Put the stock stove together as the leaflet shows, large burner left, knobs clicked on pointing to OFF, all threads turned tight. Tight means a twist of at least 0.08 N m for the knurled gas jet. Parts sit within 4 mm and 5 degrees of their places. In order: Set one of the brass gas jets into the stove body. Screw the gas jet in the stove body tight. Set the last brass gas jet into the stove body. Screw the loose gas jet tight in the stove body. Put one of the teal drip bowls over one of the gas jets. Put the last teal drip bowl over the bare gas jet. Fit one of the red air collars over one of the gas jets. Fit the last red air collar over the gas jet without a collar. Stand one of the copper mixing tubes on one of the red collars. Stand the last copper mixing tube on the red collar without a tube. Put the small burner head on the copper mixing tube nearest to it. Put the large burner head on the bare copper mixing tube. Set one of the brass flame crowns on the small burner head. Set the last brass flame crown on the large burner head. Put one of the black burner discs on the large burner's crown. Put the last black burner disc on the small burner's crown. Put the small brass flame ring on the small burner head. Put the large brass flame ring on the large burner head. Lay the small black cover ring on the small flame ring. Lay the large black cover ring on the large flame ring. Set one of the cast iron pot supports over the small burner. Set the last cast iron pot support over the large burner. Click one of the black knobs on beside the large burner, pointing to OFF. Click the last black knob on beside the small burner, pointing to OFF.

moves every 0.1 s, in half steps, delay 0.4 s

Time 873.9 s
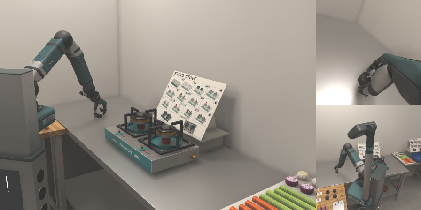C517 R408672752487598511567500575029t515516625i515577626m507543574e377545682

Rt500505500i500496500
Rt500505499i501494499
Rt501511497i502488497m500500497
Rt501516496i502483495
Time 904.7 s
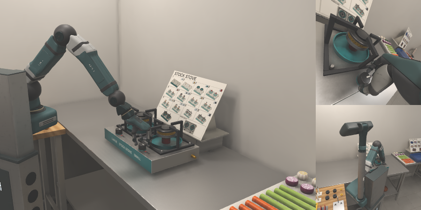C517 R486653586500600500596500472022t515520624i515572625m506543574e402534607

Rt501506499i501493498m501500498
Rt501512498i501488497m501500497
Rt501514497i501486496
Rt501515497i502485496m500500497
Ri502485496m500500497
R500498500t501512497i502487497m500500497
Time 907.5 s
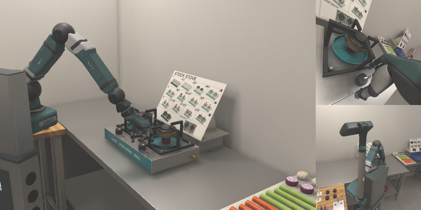C517 R486645586500600500596500472063t515493624i515600625m507543574e397530609

R425438521
R419450521
R421462522
R435474519
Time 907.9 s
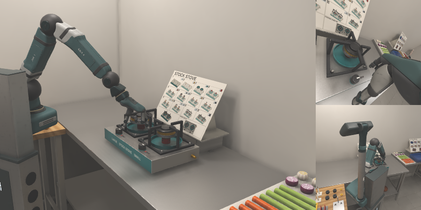C517 R477627589501600500596499471069t515488623i515601625m507543574e381521613

R453484512
R477494505
R493498501
R500500500501500501500
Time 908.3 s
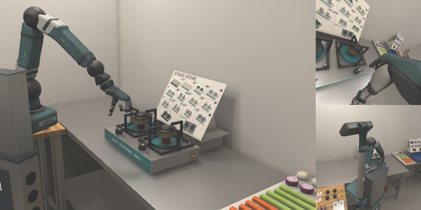C517 R460618593501600500596499471069t515488623i515601625m507543574e363515619

hold
hold
hold
hold
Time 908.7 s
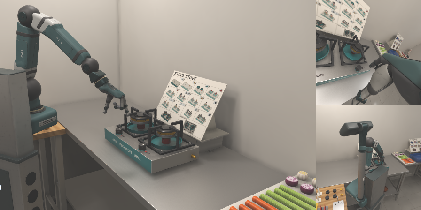C517 R457617594500600500596500471069t515488623i515601625m507543574e359514620

hold
hold
hold
hold
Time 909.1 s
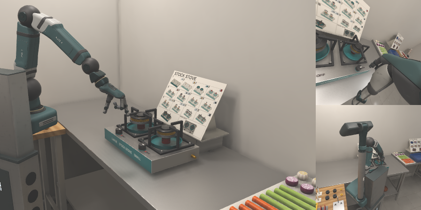C517 R457617594500600500596500471069t515488623i515601625m507543574e359514620

hold
hold
hold
hold
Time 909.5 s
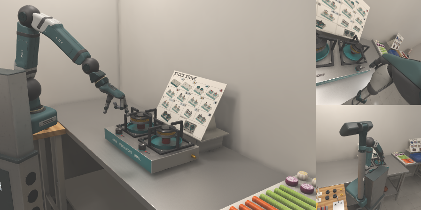C517 R457617594500600500596500471069t515488623i515601625m507543574e359514620

done
